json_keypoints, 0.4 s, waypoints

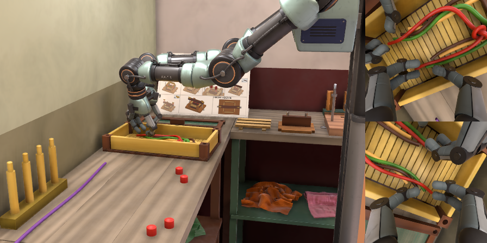R 634 -63 854, 2 31 -95, 88 44 16, 22, tips 0 -20 130, 12 19 131, -12 19 130. L 598 22 856, -5 -29 -96, -81 57 -13, 21, tips 0 20 130, 12 -19 131, -12 -19 131. Base. Camera 152 1390 1278, 22 -94 -26, -97 -22 0
{"right": {"points": [631.1, -100.1, 967.9, 615.4, -72.3, 850.4, 652.0, -53.9, 857.2], "thumb": [0.0, -20.0, 129.6], "index": [11.5, 18.5, 130.8], "middle": [-11.5, 18.8, 130.4]}, "left": {"points": [604.2, 57.5, 970.8, 581.6, 34.1, 853.4, 615.3, 10.7, 858.9], "thumb": [0.0, 19.9, 129.7], "index": [11.5, -18.5, 130.9], "middle": [-11.5, -18.8, 130.6]}, "base": [0.0, 0.0, 0.000]}

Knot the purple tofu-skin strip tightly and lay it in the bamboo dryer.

{"right": {"points": [606.6, -110.5, 1003.8, 588.3, -100.0, 883.7, 630.9, -92.4, 885.7], "thumb": [0.0, -20.5, 129.8], "index": [11.5, 19.5, 130.8], "middle": [-11.5, 19.7, 130.4]}, "left": {"points": [602.0, 69.5, 1002.0, 574.9, 77.4, 880.7, 601.2, 16.8, 889.1], "thumb": [0.0, 34.2, 132.7], "index": [11.5, -34.9, 135.9], "middle": [-11.5, -35.1, 135.6]}, "base": [0.0, 0.2, 0.000]}
